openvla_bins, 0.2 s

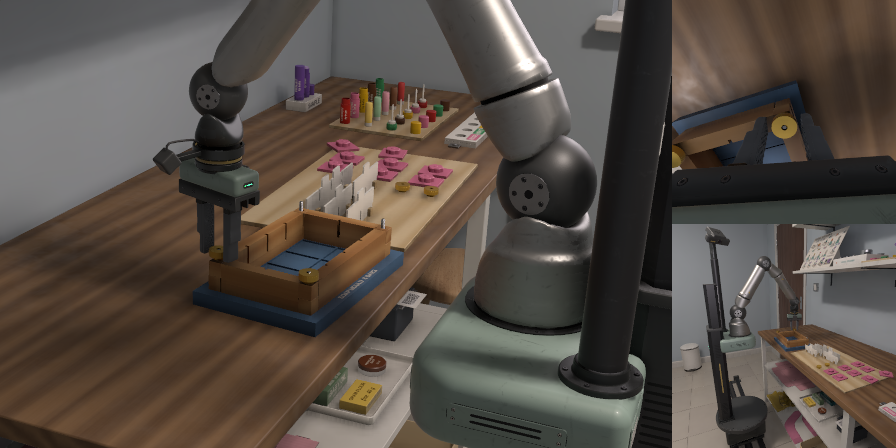R -163 33 1457, -4 93 36, -77 -26 59, 36. Base. Camera 639, 4 -93 -36

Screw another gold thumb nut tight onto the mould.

128 128 128 131 48 98 84 128 128 128
